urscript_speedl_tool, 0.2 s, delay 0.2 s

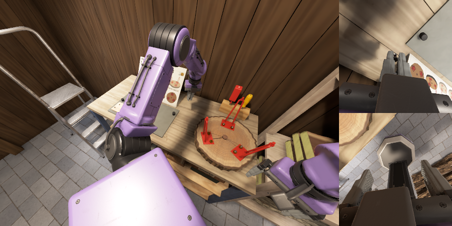R 283 389 47, 0 100 0, 53 0 -85, 94. L 133 501 571, -7 100 1, -100 -7 -4, 9. Base. Head 58 49. Camera 666, 0 75 66, 100 0 0

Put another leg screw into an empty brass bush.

speedl(in_tool([0.000, 0.000, 0.000, 0.00, 0.00, 0.00]), a=5) # right
rq_move(0) # right
speedl(in_tool([0.193, -0.194, -0.048, -0.04, 0.04, 1.27]), a=5) # left
rq_move(242) # left
set_base([0.000, 0.000, 0.00])
set_head([0.00, 0.00])
